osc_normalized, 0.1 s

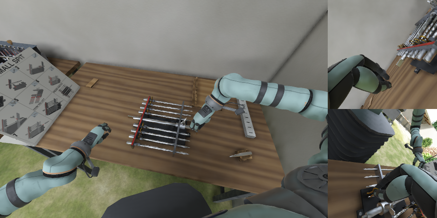R 338 -233 145, 0 -1 -100, -26 97 -1, 0, tips 13 33 104, 17 45 105, 4 44 105. L 427 131 116, 52 -20 -83, -66 52 -55, 3, tips 13 -31 105, 18 -47 105, 3 -47 105. Base. Camera 109 -21 613, 60 -17 -78, -25 -97 2

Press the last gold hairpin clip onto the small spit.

[0.014, 0.143, -0.005, 0.001, 0.006, -0.098, 0.99, 0.000, 0.000, 0.000, 0.000, 0.000, 0.000, 0.000, 0.000, 0.000, 0.000, 0.000, 0.000, 0.000, 0.000, 0.000, 0.92, 0.000, 0.000, 0.000, 0.000, 0.000, 0.000, 0.000, 0.000, 0.000, 0.000, 0.000, 0.000]
